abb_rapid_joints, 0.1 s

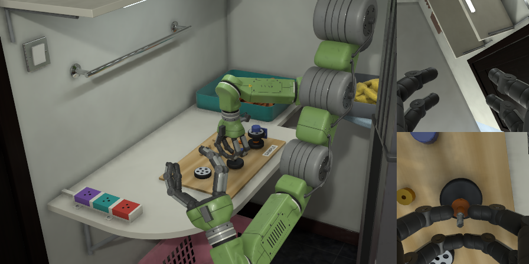R joints -5 -27 37 84 141 116 4, 376 -173 817, 0 0 -100, -79 61 0, 14, tips 19 -17 131, 18 13 131, -18 6 130, -18 -6 130. L joints 60 24 -4 53 -114 158 -24, 409 450 1153, 43 -53 73, 89 11 -45, 61, tips 19 39 147, 18 -39 147, -18 -39 147, -18 39 147. Torso joints 806. Base. Camera 233 1407 1697, 14 -89 -44, -99 -14 -4
T_ROB_R: MoveAbsJ [-4.6,-26.9,37.4,83.5,141.5,115.5,4.0], vmax, fine, tool0;
T_ROB_R: g_MoveTo 14.1;
T_ROB_R: Set_thumb [18.7,-16.9,131.1];
T_ROB_R: Set_index [18.4,13.2,131.1];
T_ROB_R: Set_middle [-18.4,6.1,129.6];
T_ROB_R: Set_ring [-18.4,-6.0,129.7];
T_ROB_L: MoveAbsJ [60.4,24.1,-4.0,53.4,-113.9,157.7,-24.1], vmax, fine, tool0;
T_ROB_L: g_MoveTo 61.3;
T_ROB_L: Set_thumb [18.8,38.5,146.6];
T_ROB_L: Set_index [18.4,-38.8,146.7];
T_ROB_L: Set_middle [-18.4,-38.8,146.7];
T_ROB_L: Set_ring [-18.4,39.0,146.6];
Set_torso [805.6];
Set_base [0.0,0.0,0.0];

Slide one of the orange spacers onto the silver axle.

T_ROB_R: MoveAbsJ [-4.7,-25.7,35.1,82.3,143.3,111.9,5.9], vmax, fine, tool0;
T_ROB_R: g_MoveTo 0.0;
T_ROB_R: Set_thumb [18.7,-11.1,128.0];
T_ROB_R: Set_index [18.4,5.3,126.9];
T_ROB_R: Set_middle [-18.4,1.6,127.0];
T_ROB_R: Set_ring [-18.4,-1.5,127.3];
T_ROB_L: MoveAbsJ [60.4,24.2,-4.1,53.3,-113.9,157.7,-24.1], vmax, fine, tool0;
T_ROB_L: g_MoveTo 61.8;
T_ROB_L: Set_thumb [18.8,38.7,146.6];
T_ROB_L: Set_index [18.4,-38.6,146.7];
T_ROB_L: Set_middle [-18.4,-39.4,146.7];
T_ROB_L: Set_ring [-18.4,39.5,146.6];
Set_base [-0.1,0.1,0.0];
